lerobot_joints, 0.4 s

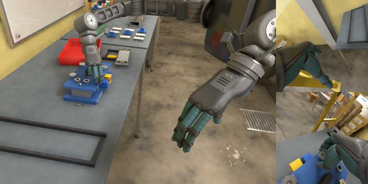R joints 75 68 -80 97 114 -64 -55, 514 -290 83, -2 -1 -100, 24 97 -1, 36, tips 13 21 124, 24 73 126, 6 71 124, -10 41 59. L joints 59 56 -39 126 57 -98 51, 496 235 228, 0 0 -100, -100 0 0, 96, tips 15 12 123, 21 -106 124, 4 -106 125, -12 -107 122. Torso joints 261. Base. Camera 792 433 533, -46 -69 -56, -85 53 5
{"right_j1.pos": 75.3, "right_j2.pos": 68.0, "right_j3.pos": -80.2, "right_j4.pos": 97.4, "right_j5.pos": 113.7, "right_j6.pos": -64.1, "right_j7.pos": -54.8, "right_grip.pos": 37, "right_thumb_x.pos": 13.5, "right_thumb_y.pos": 21.2, "right_thumb_z.pos": 123.8, "right_index_x.pos": 23.8, "right_index_y.pos": 73.0, "right_index_z.pos": 125.5, "right_middle_x.pos": 5.9, "right_middle_y.pos": 70.8, "right_middle_z.pos": 124.3, "right_ring_x.pos": -10.3, "right_ring_y.pos": 41.0, "right_ring_z.pos": 59.2, "left_j1.pos": 58.8, "left_j2.pos": 56.2, "left_j3.pos": -39.1, "left_j4.pos": 125.9, "left_j5.pos": 57.3, "left_j6.pos": -98.2, "left_j7.pos": 51.3, "left_grip.pos": 100, "left_thumb_x.pos": 15.1, "left_thumb_y.pos": 12.0, "left_thumb_z.pos": 123.1, "left_index_x.pos": 21.1, "left_index_y.pos": -105.7, "left_index_z.pos": 124.2, "left_middle_x.pos": 4.0, "left_middle_y.pos": -106.2, "left_middle_z.pos": 125.3, "left_ring_x.pos": -12.5, "left_ring_y.pos": -106.9, "left_ring_z.pos": 121.5, "t1.pos": 260.9, "forward.pos": 0.0, "left.pos": 0.0, "turn_left.pos": 0.0}

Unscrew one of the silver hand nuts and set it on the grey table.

{"right_j1.pos": 77.2, "right_j2.pos": 75.9, "right_j3.pos": -84.3, "right_j4.pos": 113.3, "right_j5.pos": 84.5, "right_j6.pos": -48.4, "right_j7.pos": 0.8, "right_grip.pos": 21, "right_thumb_x.pos": 16.6, "right_thumb_y.pos": 36.6, "right_thumb_z.pos": 120.7, "right_index_x.pos": 23.0, "right_index_y.pos": 65.7, "right_index_z.pos": 123.3, "right_middle_x.pos": 5.8, "right_middle_y.pos": 66.4, "right_middle_z.pos": 123.2, "right_ring_x.pos": -10.3, "right_ring_y.pos": 40.3, "right_ring_z.pos": 63.1, "left_j1.pos": 59.2, "left_j2.pos": 55.6, "left_j3.pos": -39.3, "left_j4.pos": 125.5, "left_j5.pos": 57.1, "left_j6.pos": -98.4, "left_j7.pos": 51.3, "left_grip.pos": 100, "left_thumb_x.pos": 15.1, "left_thumb_y.pos": 12.0, "left_thumb_z.pos": 123.1, "left_index_x.pos": 21.1, "left_index_y.pos": -105.7, "left_index_z.pos": 124.2, "left_middle_x.pos": 4.0, "left_middle_y.pos": -106.2, "left_middle_z.pos": 125.3, "left_ring_x.pos": -12.5, "left_ring_y.pos": -106.9, "left_ring_z.pos": 121.5, "t1.pos": 260.1, "forward.pos": -0.2, "left.pos": 0.1, "turn_left.pos": 0.0}
